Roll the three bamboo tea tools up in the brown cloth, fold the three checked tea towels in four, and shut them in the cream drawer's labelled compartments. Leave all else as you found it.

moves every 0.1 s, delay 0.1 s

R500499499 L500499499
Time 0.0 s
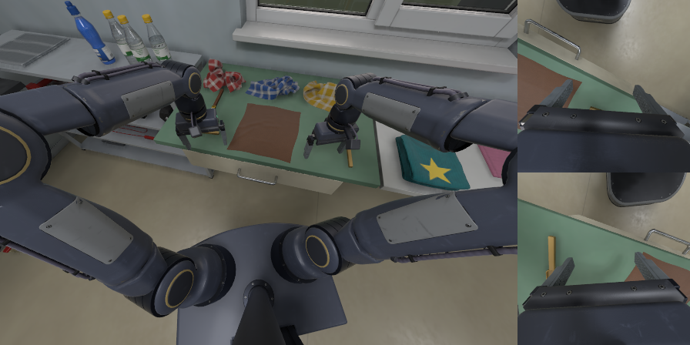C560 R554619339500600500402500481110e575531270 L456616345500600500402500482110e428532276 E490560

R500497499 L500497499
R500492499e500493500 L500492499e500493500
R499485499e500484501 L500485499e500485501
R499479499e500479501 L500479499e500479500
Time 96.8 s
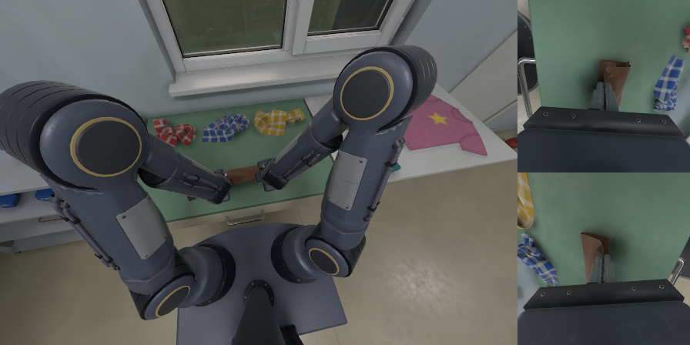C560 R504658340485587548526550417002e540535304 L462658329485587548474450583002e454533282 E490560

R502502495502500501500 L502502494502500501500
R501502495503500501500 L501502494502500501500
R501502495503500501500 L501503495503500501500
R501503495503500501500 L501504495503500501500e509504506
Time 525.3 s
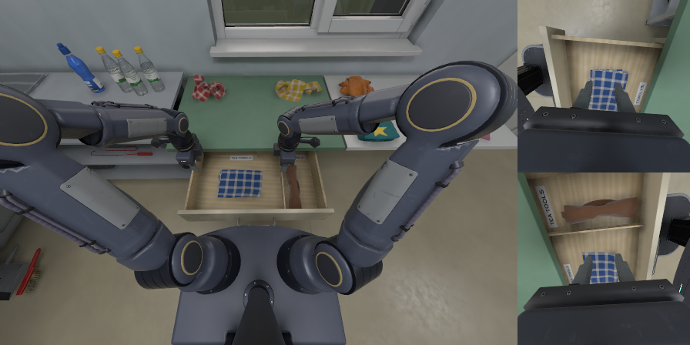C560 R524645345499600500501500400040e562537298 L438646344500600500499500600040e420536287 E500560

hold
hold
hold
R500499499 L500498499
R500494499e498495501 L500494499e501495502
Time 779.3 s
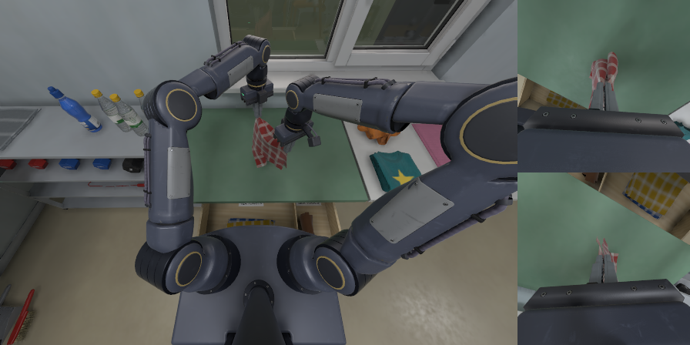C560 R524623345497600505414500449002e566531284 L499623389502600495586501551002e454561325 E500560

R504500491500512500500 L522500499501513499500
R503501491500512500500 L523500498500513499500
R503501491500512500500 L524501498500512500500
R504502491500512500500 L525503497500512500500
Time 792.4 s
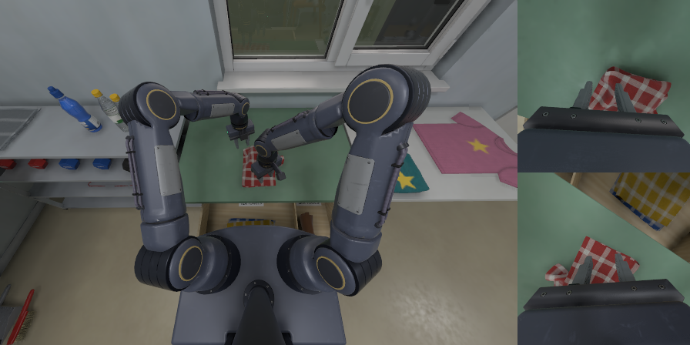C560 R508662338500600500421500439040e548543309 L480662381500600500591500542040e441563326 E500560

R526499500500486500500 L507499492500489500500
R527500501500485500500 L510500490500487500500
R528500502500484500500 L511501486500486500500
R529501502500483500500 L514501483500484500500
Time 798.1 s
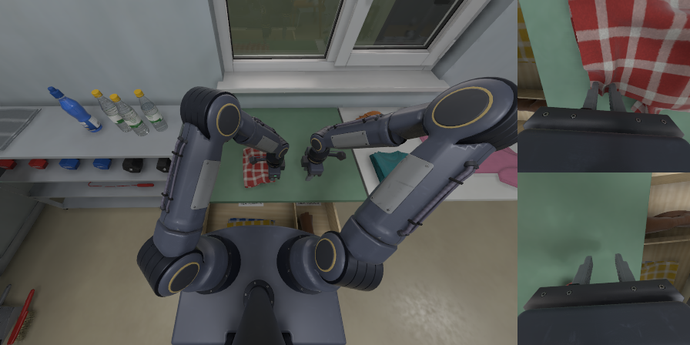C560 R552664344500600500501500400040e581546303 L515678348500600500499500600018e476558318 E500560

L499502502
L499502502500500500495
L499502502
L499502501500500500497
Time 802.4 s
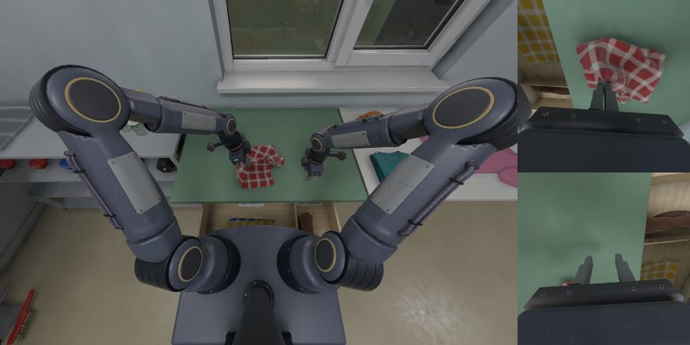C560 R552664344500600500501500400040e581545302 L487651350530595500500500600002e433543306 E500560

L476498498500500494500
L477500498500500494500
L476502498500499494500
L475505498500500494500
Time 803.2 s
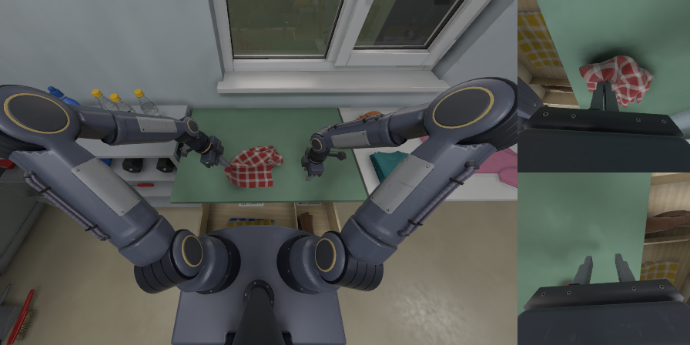C560 R552664344500600500501500400040e581545302 L466654349547588500500500600002e412547299 E500560

L479508498500500494500
L482509497500500494500
L483511497500500495500
L483513497500500495500
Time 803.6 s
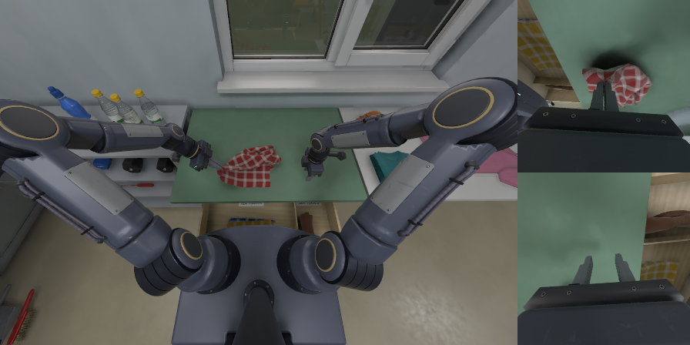C560 R552664344500600500501500400040e582545302 L457658348555583500500500600002e403552298 E500560

L484514498500500494500
L485516498500499494500
L486516498500499495500
L488514498500500497500
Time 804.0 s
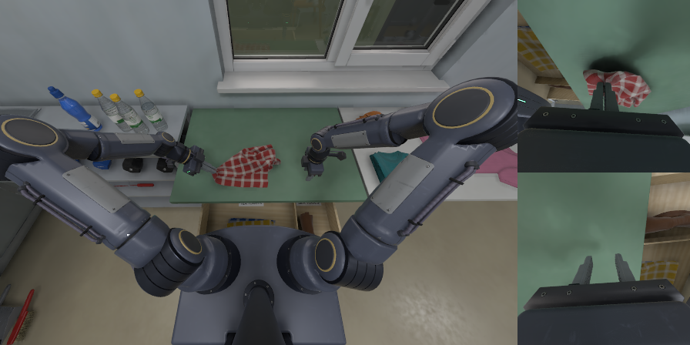C560 R552664344500600500501500400040e582545302 L450664347562578500499500600002e396560298 E500560

L490513498500501498500
L491513498
L492512499
L494509499
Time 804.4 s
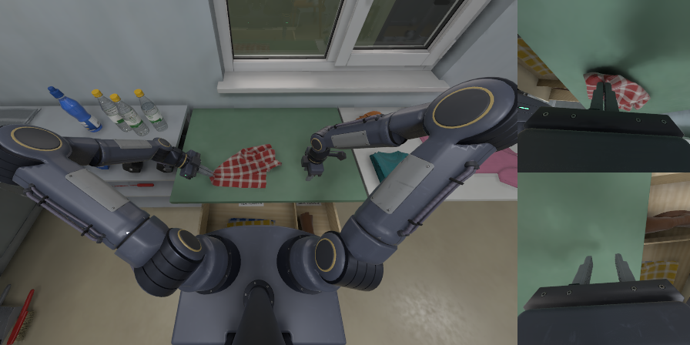C560 R552664344500600500501500400040e582545302 L446671347564577500500501600002e391566298 E500560

L496507500
hold
hold
L500499499
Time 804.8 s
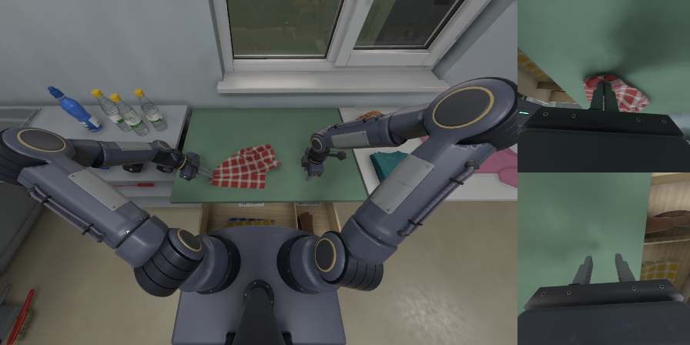C560 R552664344500600500501500400040e582545302 L444673347564577500500500600002e390568299 E500560

hold
hold
hold
L501499499
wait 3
R493500499
R484500499500501500500
R476500499
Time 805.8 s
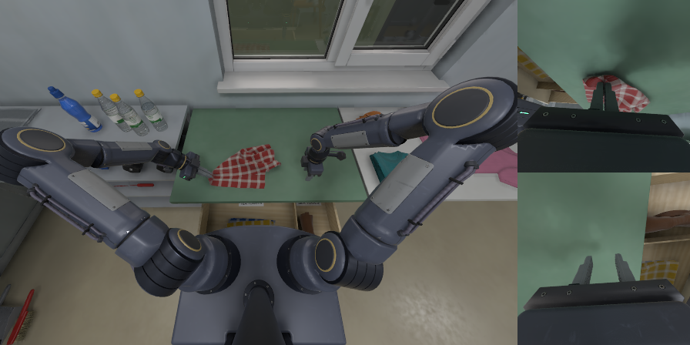C560 R551664344500600500501500400040e581546303 L444673347564577500500500600002e390568299 E500560

R471500498500501500500
R467500498
R464500498500501500500e483504514
R464501498
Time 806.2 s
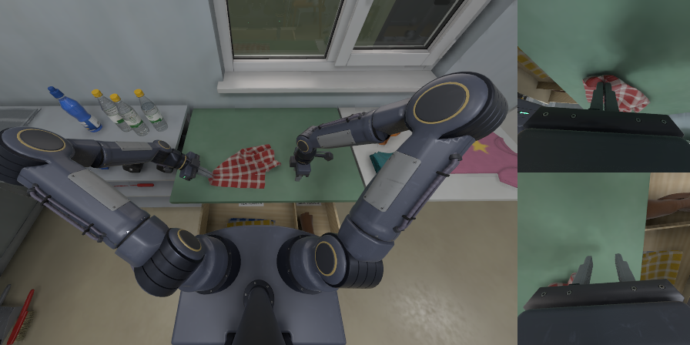C560 R539664344500600500499500400040e574546307 L445673347564577500500500600002e390568299 E500560

R465502498500501500500
R468501499
R472501499500501501500
R476503498500501501500
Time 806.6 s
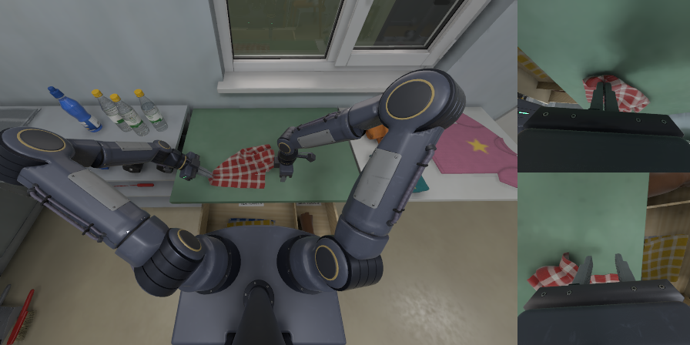C560 R524665343501600500498500400040e566548313 L445673347564577500500500600002e390568299 E500560

R478504499
R480507499
R481509498500501500500
R482510498
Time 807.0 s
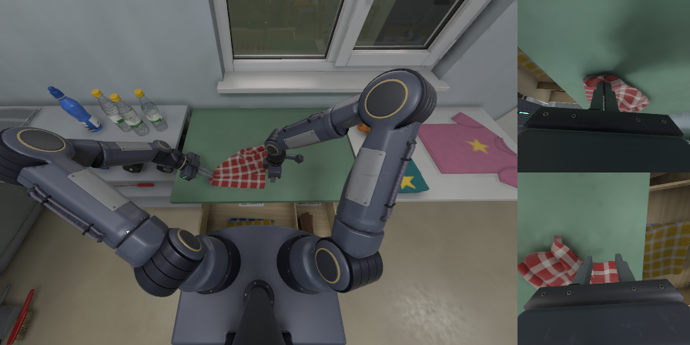C560 R514667343500600499497499400040e559550316 L445673347564577500500500600002e390568299 E500560

R484510498
R485510499
R487509499
R491507498
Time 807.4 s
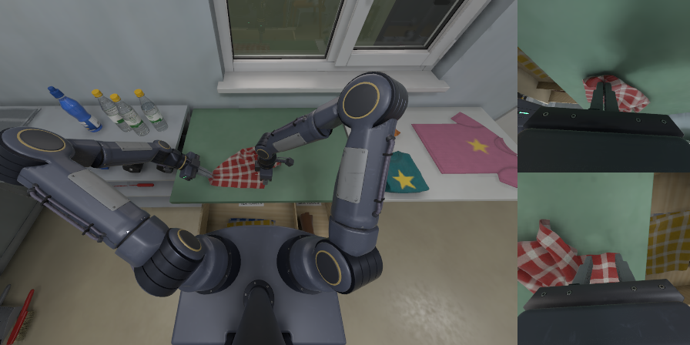C560 R506672342500600499496499400040e552553320 L445673347564577500500500600002e390568299 E500560

R494504499501501500500
R497501500
R500500499
hold
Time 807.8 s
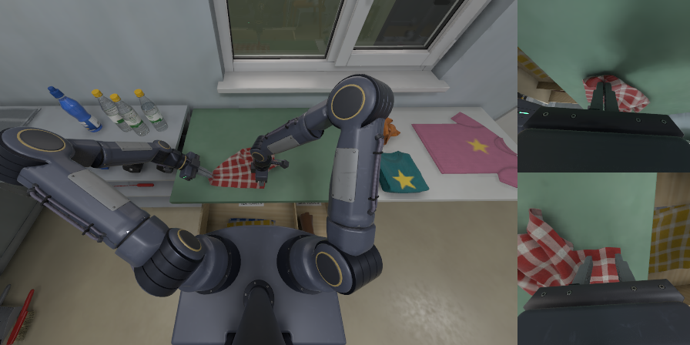C560 R503674342500600500495500400040e548555321 L445673347564577500500500600002e390568299 E500560

hold
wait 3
R502499499
hold
hold
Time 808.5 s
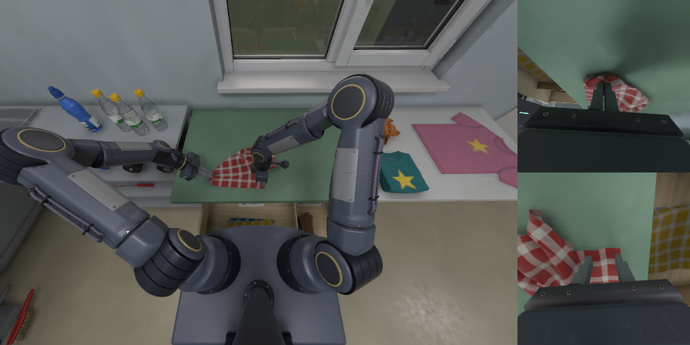C560 R503674342500600500495500400040e548555321 L445673347564577500500500600002e390568299 E500560

R501500500
hold
R501500499
R501502499
R501504499
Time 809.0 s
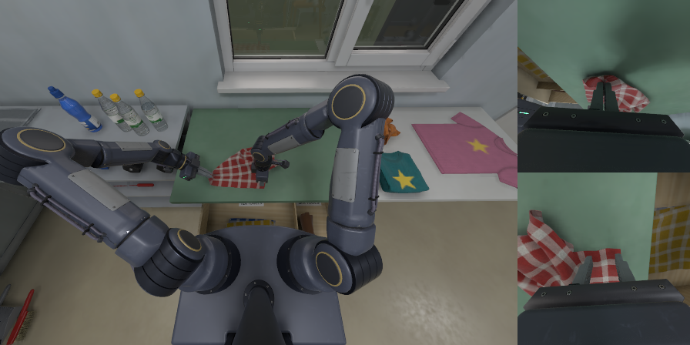C560 R503674342500600500495500400040e548555321 L445673347564577500500500600002e390568299 E500560

R501505499
R500506499
R500506499
R501506500
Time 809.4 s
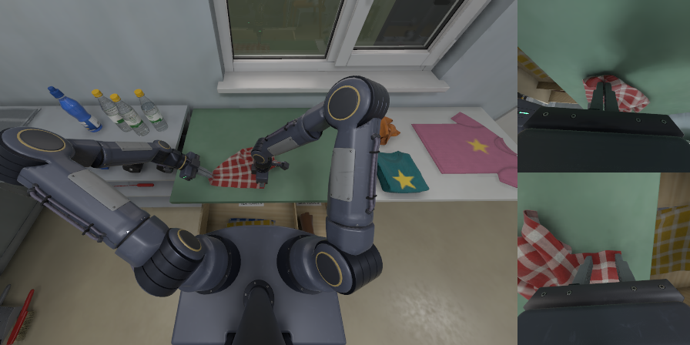C560 R503677342500600500495500400040e547556322 L445673347564577500500500600002e390568299 E500560

R501505499
R501503499
R501502499
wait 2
R501503500500500500492
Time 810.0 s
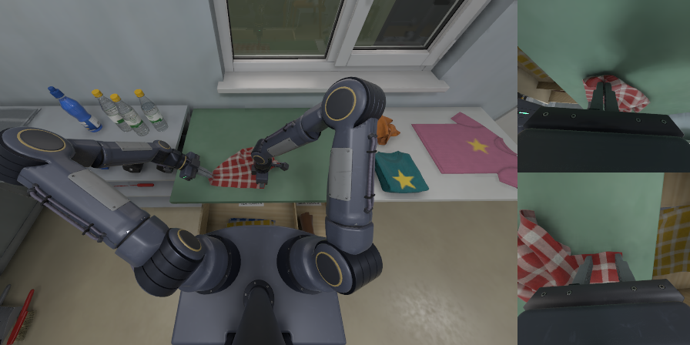C560 R503678342500600500495500400040e546557323 L445673347564577500500500600002e390568299 E500560

R501503501
R501502502
R501502502
R501503502
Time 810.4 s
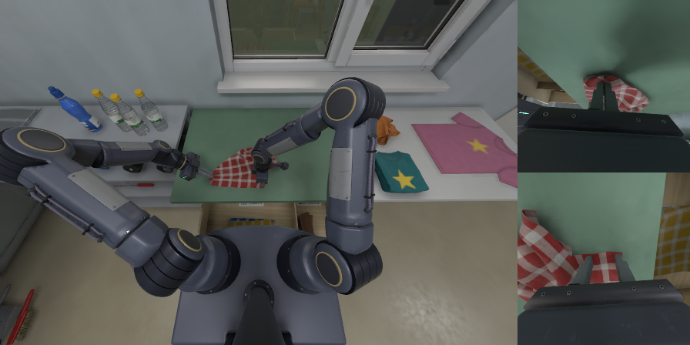C560 R503678343500600500495500400034e547557324 L445673347564577500500500600002e390568300 E500560

R502503502500500500492 L501499499
R502503502
R502503502500500500493
R502503502
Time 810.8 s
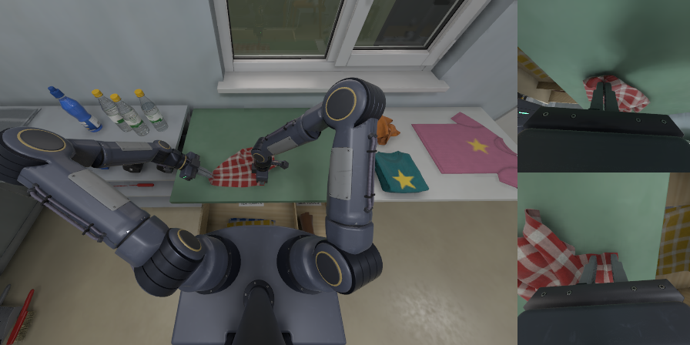C560 R503678344500600500495500400018e547558324 L445673347564577500500500600002e390568300 E500560

R502503502500500500497
R502503502500500500492
R501503502
R501503502500500500497
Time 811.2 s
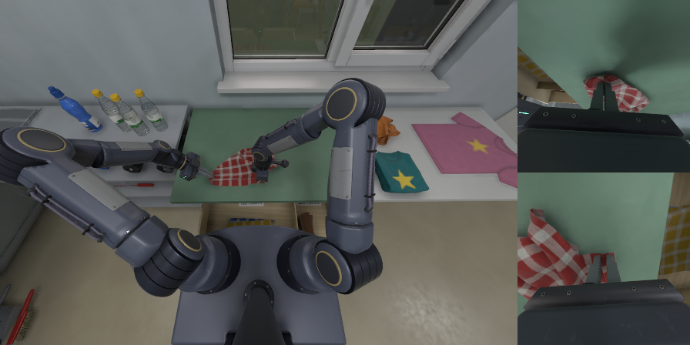C560 R503678345500600500495500400010e548558325 L445673347564577500500500600002e390568300 E500560

R502503502
R502503502500500500497
R502503502
hold
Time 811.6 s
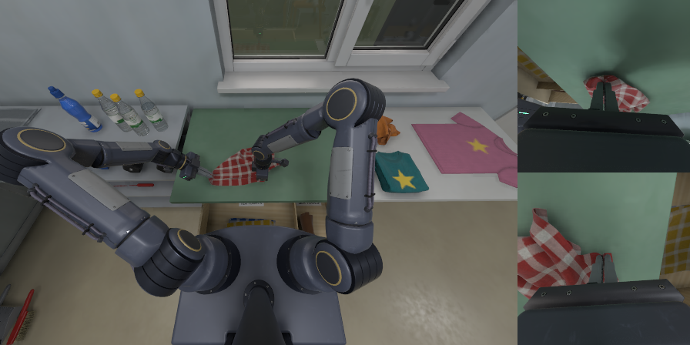C560 R503678346500600499495499400002e548559325 L445673347564577500500500600002e390568300 E500560

hold
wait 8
R502501500 L501498499500498501500
R502500500 L501497499500497503500
R502498499 L502495499500496505500
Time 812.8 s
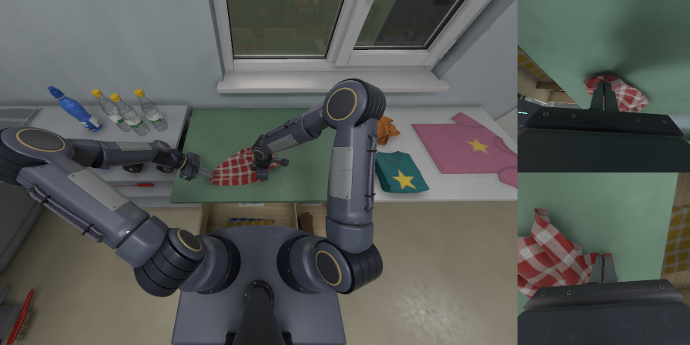C560 R503678347500600499495499400002e548559325 L445673347563577501498501600002e390568299 E500560

R502496499 L502495499500496506500
R501494499501499500500 L502494499499496507500
R501493499 L502493499499495508500
R501493499 L502493500499494508500
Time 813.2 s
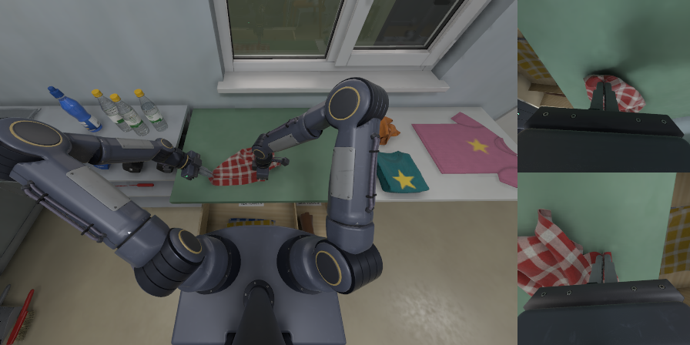C560 R504677347500600500496500400002e549558324 L445671347556583504492501600002e394562299 E500560

R502493499 L502493500499493508500
R502492499 L502493499499493508500
R501492499 L502492499499493509500
R501492499500499500500 L502492499499492509500
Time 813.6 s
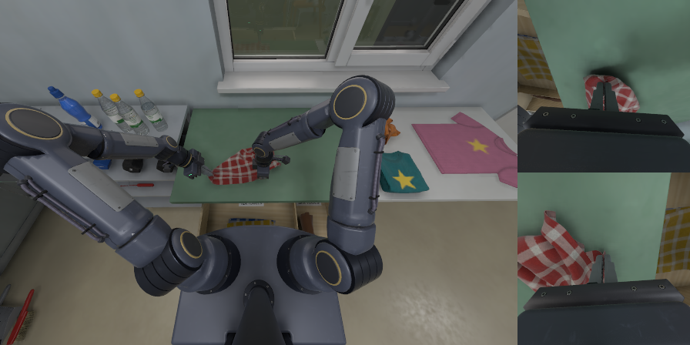C560 R504673347500600500496500400002e550556323 L446668347545589507482501598002e402554298 E500560

R501492499 L502492499498492508500
R502492499 L502492499498492508500
R502492499 L502493500499491507500
R502492499 L502493499499491506500
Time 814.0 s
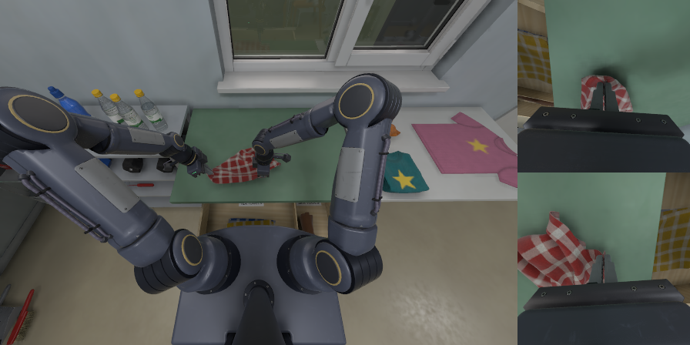C560 R504670347500600500497500400002e551554321 L446665347532594510470501595002e411547298 E500560

R501492499 L502493499498490506500
R501492500500499500500 L502493499497489506500
R502492500 L502493499497488506500
R502492499 L501493500497486505500
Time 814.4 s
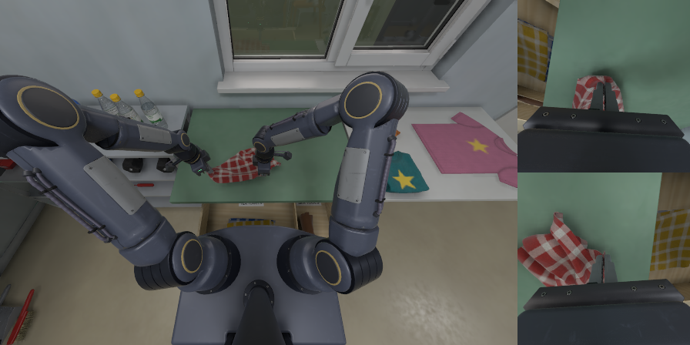C560 R505667347500600500498500400002e553553320 L447662347523597511455500589002e419542297 E500560

R502492499 L501493500496485505500
R502491500 L501493500495485505500
R502491501 L502493499495484506500
R502491500 L501493500495482505500
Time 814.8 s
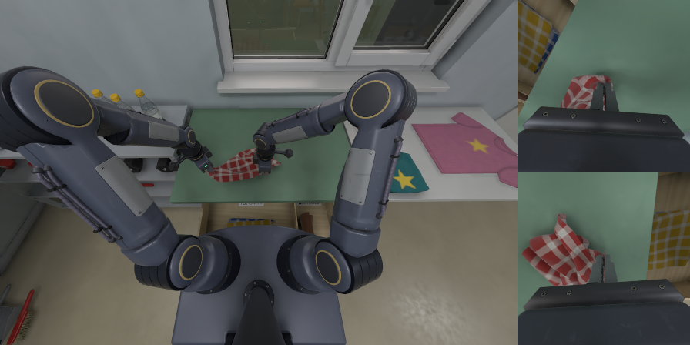C560 R505663347500600500498500400002e554551318 L447659347513599509436502577002e427539296 E500560

R502492500500499500500 L501494500496482504500
R502491500 L501494499496482504500e520497502
R502491500 L502493499496482504500
R502491500 L502492500496482504500
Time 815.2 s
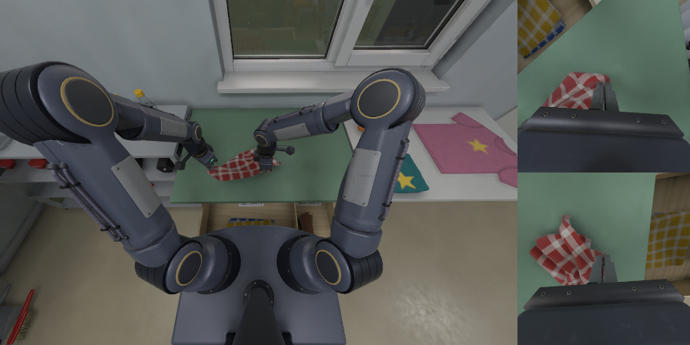C560 R506660347500600500498500400002e556550316 L448657347505600504418501557002e436537297 E500560

R502492500 L501493500496482503500
R502492500 L501493500497483502500
R503492500 L501493500498483502500
R503492500500499500500 L501493499499483501500
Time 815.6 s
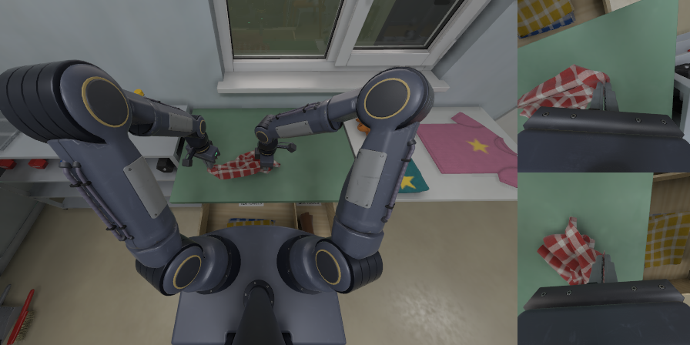C560 R507656348500600500498500400002e557548315 L448654348500600500406500533002e441536297 E500560

R503492500 L502493499499483501500
R503492500 L501493500500482501500
R503492500 L501494500500483500500
R503492500 L501493500500482500500
